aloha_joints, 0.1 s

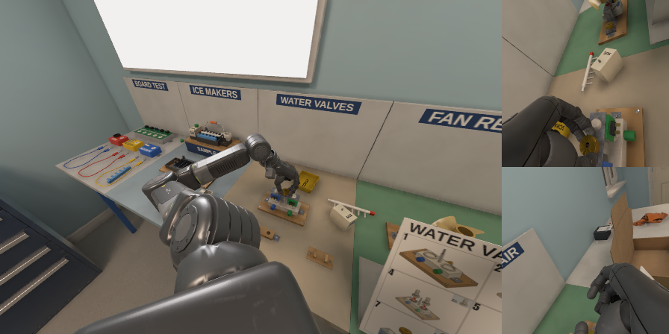R joints 79 11 -58 95 23 -84 120, 606 57 334, 49 66 -57, 80 -60 0, 19, tips 17 23 106, 17 71 108, 6 43 74, -10 40 66, -21 39 59. L joints -46 53 58 124 77 -70 -9, 282 479 105, -1 0 -100, -98 17 1, 19, tips 13 -31 124, 25 -63 125, 6 -65 125, -10 -40 61, -21 -39 55. Torso joints 295. Base. Head 72 38. Camera 36 85 578, 22 75 -62, 95 -30 -4
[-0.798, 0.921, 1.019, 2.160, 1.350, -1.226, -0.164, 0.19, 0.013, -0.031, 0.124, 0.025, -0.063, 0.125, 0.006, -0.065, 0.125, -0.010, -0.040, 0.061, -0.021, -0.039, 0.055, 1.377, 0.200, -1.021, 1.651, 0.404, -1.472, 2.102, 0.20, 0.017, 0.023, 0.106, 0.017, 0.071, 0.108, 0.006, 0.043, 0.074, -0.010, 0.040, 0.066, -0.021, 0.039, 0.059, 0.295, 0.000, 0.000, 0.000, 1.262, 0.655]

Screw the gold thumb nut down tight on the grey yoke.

[-0.759, 1.021, 0.983, 1.965, 1.692, -1.323, -0.752, 0.04, 0.018, -0.058, 0.113, 0.022, -0.048, 0.120, 0.005, -0.052, 0.119, -0.010, -0.040, 0.058, -0.021, -0.040, 0.053, 1.377, 0.200, -1.021, 1.650, 0.405, -1.472, 2.102, 0.20, 0.017, 0.023, 0.106, 0.017, 0.071, 0.108, 0.006, 0.043, 0.074, -0.010, 0.041, 0.066, -0.021, 0.039, 0.059, 0.295, 0.000, 0.000, 0.000, 1.261, 0.655]
